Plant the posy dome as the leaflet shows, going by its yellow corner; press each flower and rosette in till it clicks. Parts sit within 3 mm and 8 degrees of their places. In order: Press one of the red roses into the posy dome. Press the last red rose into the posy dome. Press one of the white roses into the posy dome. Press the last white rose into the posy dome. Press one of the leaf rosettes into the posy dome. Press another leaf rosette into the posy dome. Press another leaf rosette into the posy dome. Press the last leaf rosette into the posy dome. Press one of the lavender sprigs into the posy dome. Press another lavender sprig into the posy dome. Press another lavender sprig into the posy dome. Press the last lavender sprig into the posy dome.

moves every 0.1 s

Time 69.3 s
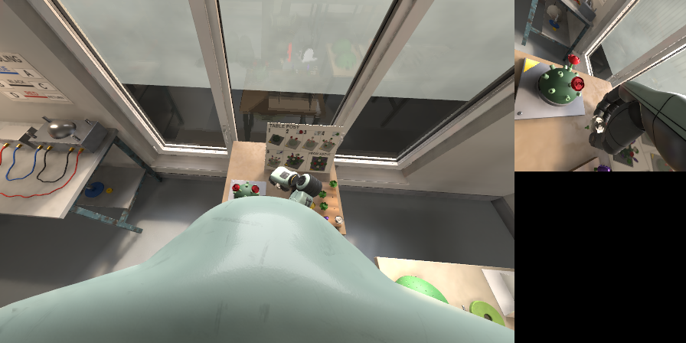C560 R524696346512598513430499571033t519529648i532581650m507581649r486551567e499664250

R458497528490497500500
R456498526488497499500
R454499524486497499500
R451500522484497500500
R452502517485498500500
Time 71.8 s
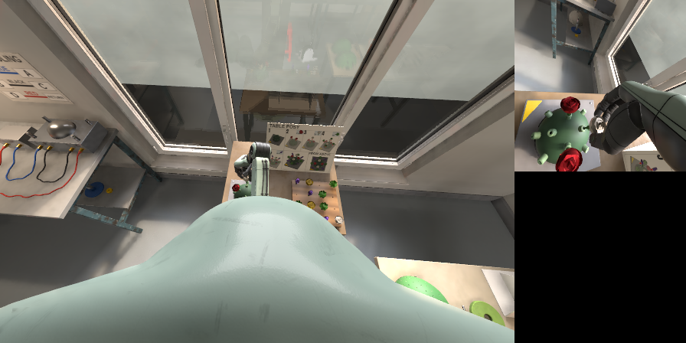C560 R483702359515597480425524562033t519529648i530581650m508581649r486551567e499661272

hold
R500500500
R500498500
R500496502499500500500
R500494503496500500500
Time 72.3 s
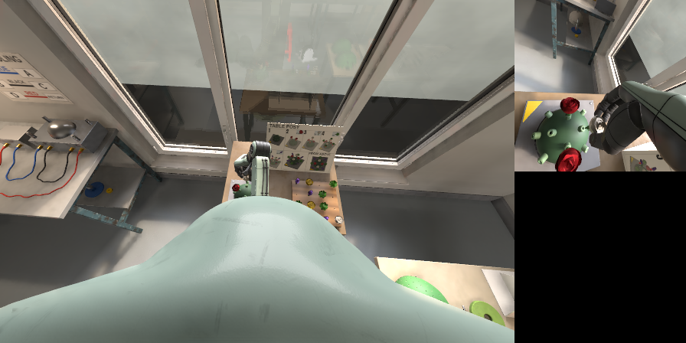C560 R483701359515596478425525561033t519529648i530581650m509581649r486551567e499661273

R500494503493500501500
R500497502495500501500
R501499502498500500500
hold
hold
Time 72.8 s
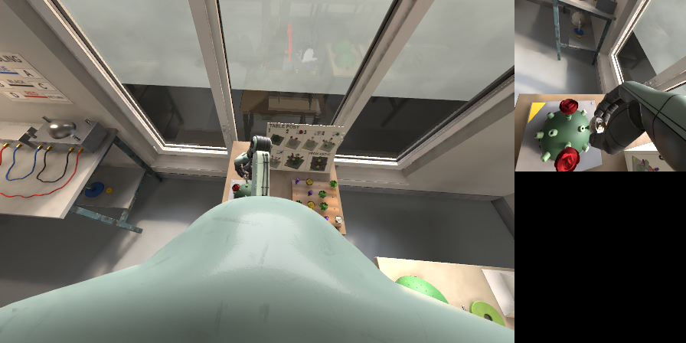C560 R483700360514595472425529560033t519529648i530581650m509581649r486551567e499659278

R500500499t505534489m499485495
R499502499
R499504499
R500504498
R500504497
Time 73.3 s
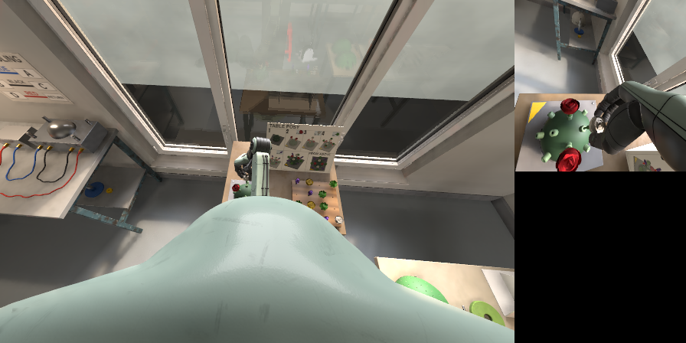C560 R483701359514595472425529560033t519529648i530581650m508581650r486551567e499659277

R500505497
R500505498
R500505498
R499505498
R499505497
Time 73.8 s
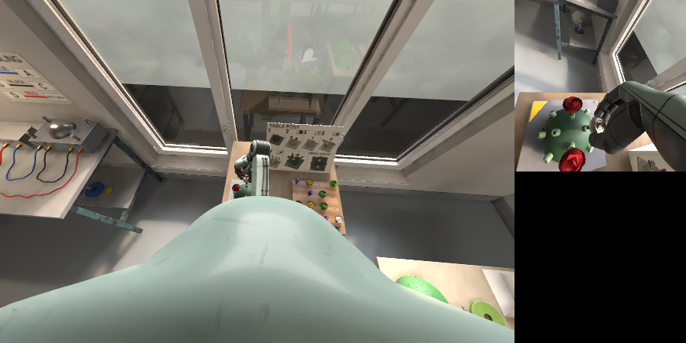C560 R483704358514595472425529560033t519529648i530581650m508581650r486551567e499660276

R500505497
R500504498
R500503498499500500500
R500500500500500500500
R500500500500500500500
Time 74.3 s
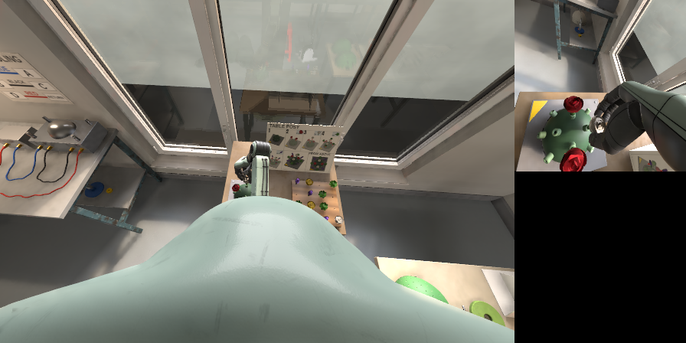C560 R483705357514595473425528560033t519529648i530581650m508581650r486551567e499660275

hold
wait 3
R500500500499500500500t502521495i499488497m500491497
Rt500504500i500498500m500498500
Rt500499500i500501500m500501500
R500500499500499500500
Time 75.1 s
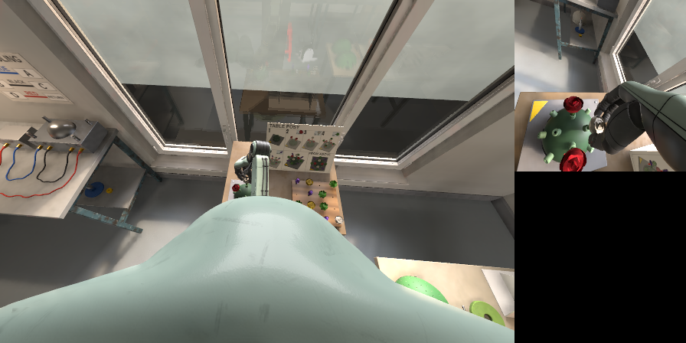C560 R483704357514595472425529559035t519527649i531582650m508581650r486551567e499660275

Rt500500499i499501500m500501500
R500499500m500501500
R502493503t500496500i500504500m500504500
R504486505t500493500i500508499m500508499r500498505
R508481504502501501500t500493500i500510499m500510499r500499506
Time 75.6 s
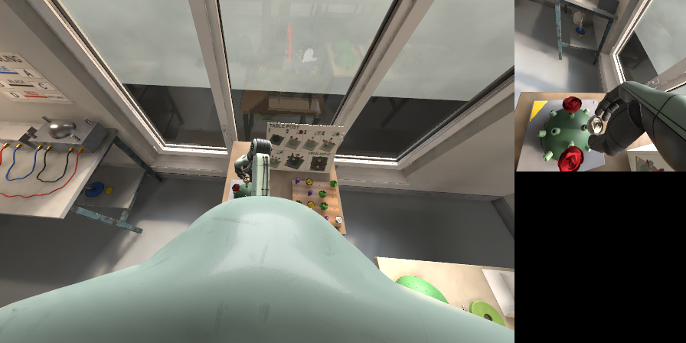C560 R483702358515595472424529559042t519525648i530586650m508585650r486551567e499660277

R514480501504501501500t500496500i500507500m500506500r500500508
R526480495508501502500i501502500r500499507
R536482488511502504500i501499500r500499506
R543488482513503504500r500498504
R547495478514503504500i500499500
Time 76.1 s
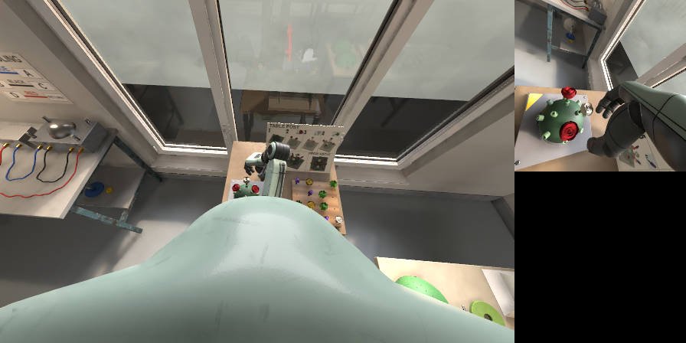C560 R499692355508599489425513565054t519520648i531593650m508593650r487549579e502662267

R547501477514503503500
R545505478512504502500
R545508478510504501500
R546510478509504500500
R547512478508504500500
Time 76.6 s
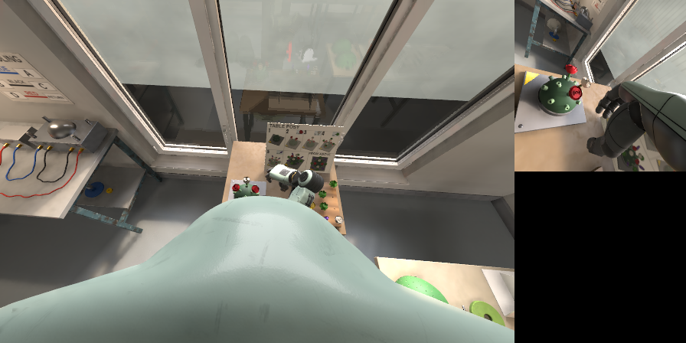C560 R525694343503599512430493571054t519520648i531593650m508593650r487548579e500664251

R548514478507504499500
R548515477505504498500
R548514478504504498500
R548514478502504497500
R548514478501505496500
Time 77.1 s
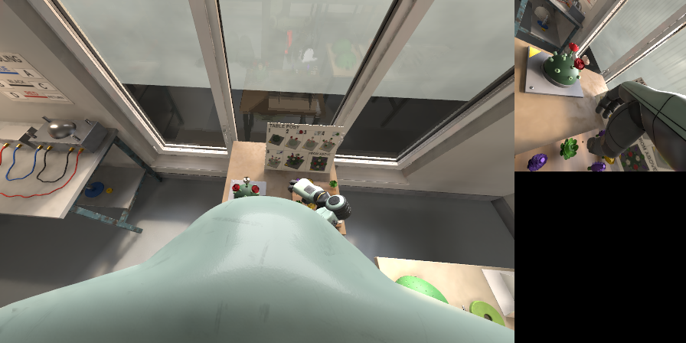C560 R551701331506597523435486575054t519520648i531592650m508593650r487548579e502663251

R548513479500505496500
R548512479499504495500
R548511478498504495500
R548510478498504494500
R548509478497504494500
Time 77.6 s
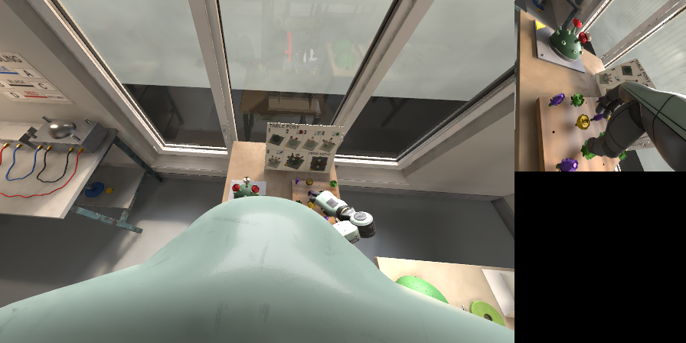C560 R578707319515596522441491580054t519520648i531592650m508593650r487548579e512662254

R548509479497504494500
R546510480497504494500
R541511482497504495500
R531512486498503496500
R520512491
